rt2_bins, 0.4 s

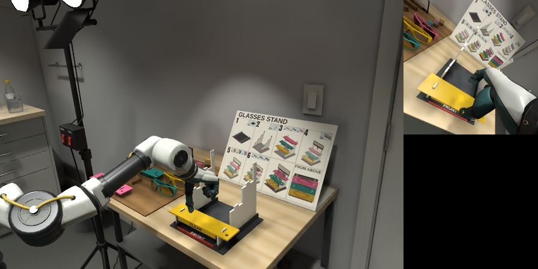R 513 -617 113, 4 0 -100, 98 -18 4, 70, tips 15 4 124, 24 89 126, 6 89 125, -10 40 65, -22 39 60. Base. Camera -139 -1059 582, 79 52 -31, 53 -84 -5

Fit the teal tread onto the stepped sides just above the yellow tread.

0 129 160 168 113 131 111 68 128 128 128 128 128 128 128 128 128 128 128 129 128 128 128 128 128 128
